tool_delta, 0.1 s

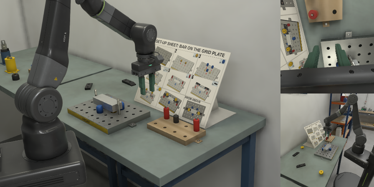R -10 555 1433, -1 100 0, -76 -1 -64, 36. Camera 1547, -3 37 93, 100 7 0

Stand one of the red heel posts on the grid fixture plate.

R545480511500501500500
